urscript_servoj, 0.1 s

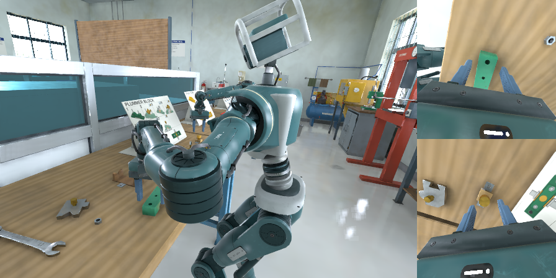R joints 110 57 -117 101 -81 78 -93, 464 -303 78, 1 0 -100, 72 69 0, 49. L joints 118 101 -124 140 82 -91 -32, 255 360 46, -2 1 -100, 95 32 -1, 63. Torso joints 355. Base. Camera -109 756 412, 41 -86 -31, -89 -44 6
servoj([1.9160, 0.9963, -2.0369, 1.7634, -1.4221, 1.3635, -1.6295]) # right
rq_move(141) # right
servoj([2.0516, 1.7702, -2.1642, 2.4370, 1.4248, -1.5796, -0.5531]) # left
rq_move(109) # left
set_torso([0.355])
set_base([0.000, 0.000, 0.0000])

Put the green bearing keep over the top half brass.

servoj([2.0226, 1.7548, -2.1932, 2.4318, 1.3895, -1.5320, -0.5409]) # left
